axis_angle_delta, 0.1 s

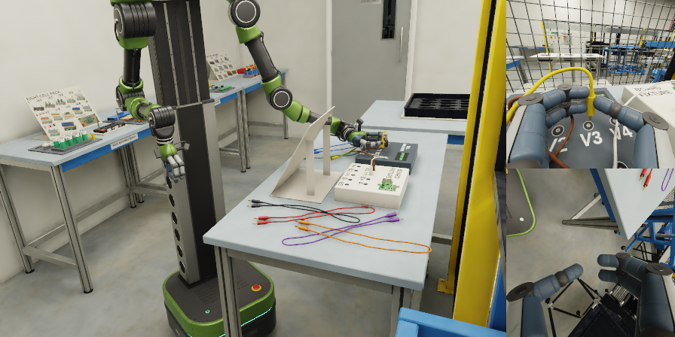R 258 -220 962, 55 0 -84, 84 0 55, 18, tips 0 -19 130, 12 17 131, -12 17 131. L 485 608 966, 95 30 -4, 30 -95 -6, 5, tips 0 12 127, 12 -10 130, -12 -10 130. Base. Camera 1527 -695 1505, -79 50 -36, 55 83 -7

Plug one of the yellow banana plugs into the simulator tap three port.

right position: 0.0 0.0 0.0; gripper: 1.9; thumb: 0.0 0.0 0.0; index: 0.0 0.0 0.0; middle: 0.0 0.0 0.0
left position: 0.0 0.0 0.0; gripper: 0.0; thumb: 0.0 -0.5 -0.3; index: 0.0 0.5 -0.3; middle: 0.0 0.6 -0.3
base: 0.0 0.0 0.0
